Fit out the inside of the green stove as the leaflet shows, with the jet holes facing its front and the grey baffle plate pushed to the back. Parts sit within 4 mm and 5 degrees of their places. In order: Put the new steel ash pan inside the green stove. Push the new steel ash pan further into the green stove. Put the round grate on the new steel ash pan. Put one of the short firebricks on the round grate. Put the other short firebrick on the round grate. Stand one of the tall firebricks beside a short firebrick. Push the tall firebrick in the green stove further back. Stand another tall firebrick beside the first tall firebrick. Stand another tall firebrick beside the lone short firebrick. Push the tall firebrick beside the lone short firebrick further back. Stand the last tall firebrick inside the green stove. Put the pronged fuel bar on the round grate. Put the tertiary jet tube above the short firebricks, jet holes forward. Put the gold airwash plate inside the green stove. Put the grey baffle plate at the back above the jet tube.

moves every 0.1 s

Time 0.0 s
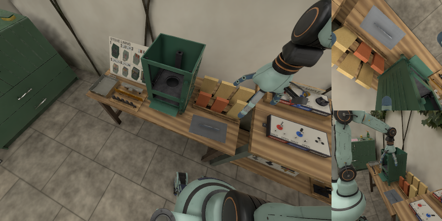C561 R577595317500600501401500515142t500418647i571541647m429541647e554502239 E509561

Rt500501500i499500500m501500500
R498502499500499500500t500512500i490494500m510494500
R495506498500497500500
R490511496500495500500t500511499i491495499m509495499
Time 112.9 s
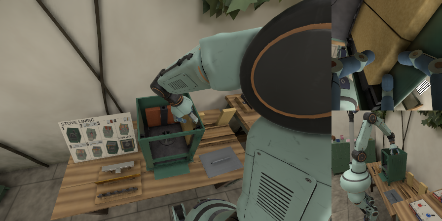C549 R528619343547588510586452516038t500472647i522514646m478514646e536513278 E490549

Ri502500501
hold
Ri501500500m499500500
R500501500
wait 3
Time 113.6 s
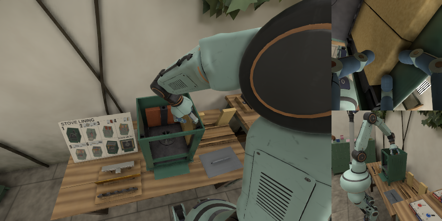C549 R528620343547588510586452516040t500472647i524514646m476514646e536513278 E490549

R498493500499499500500t500497500i503501500m497502500
R495485501498497501500
R494474503497495502500
R496465506497492502500i501501500
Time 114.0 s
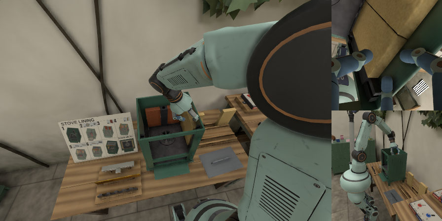C549 R526613344545589509586454521045t500469647i526515647m474516646e537512275 E490549

R505464511495489502500
R517468516494487503500
R530477522494485504500
R538486526494483505500
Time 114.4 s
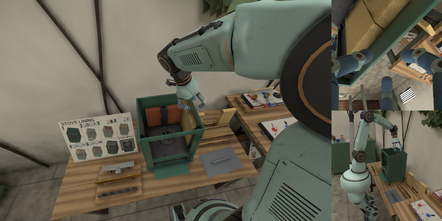C549 R533600350539591511582460541046t500469647i527515647m473516646e542510271 E490549

R542499528494482504500
R543510528494482504500
R542520528494482504500
R541526527495483504500
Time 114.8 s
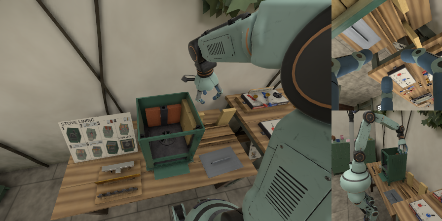C549 R551603363530595511570471565046t500469647i527515647m473516646e546512277 E490549

R540529526495483503500
R539531526496483503500
R538532525496483504500
R538532524496483504500
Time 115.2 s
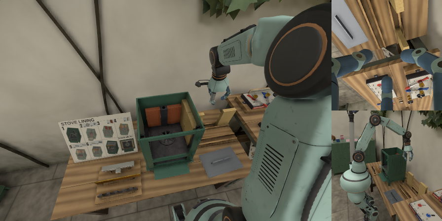C549 R568616374521597510553480582046t500469647i527515647m473516646e551518290 E490549

R539532525496483503500
R538532525496483503500
R537533524496482504500
R538534524496482504500
